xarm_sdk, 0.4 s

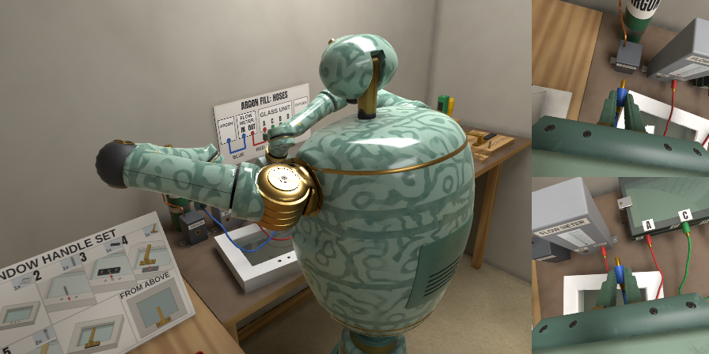R 489 -22 199, 50 0 -87, 0 -100 0, 14. L 491 227 206, 51 0 -86, 0 -100 0, 14. Base. Camera -460 595 749, 76 -49 -43, -58 -81 -9
right.set_servo_cartesian([489.0, -21.8, 199.3, -179.8, -29.9, -0.3])
right.set_gripper_position(106)
left.set_servo_cartesian([491.3, 227.4, 205.6, -179.9, -30.5, -0.1])
left.set_gripper_position(107)
base.move(0.0, 0.0, 0.0)

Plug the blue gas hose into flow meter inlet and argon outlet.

right.set_servo_cartesian([500.7, -1.0, 162.1, -179.9, -29.8, 0.1])
right.set_gripper_position(0)
left.set_servo_cartesian([516.6, 218.2, 132.3, -179.9, -30.5, -0.1])
left.set_gripper_position(3)
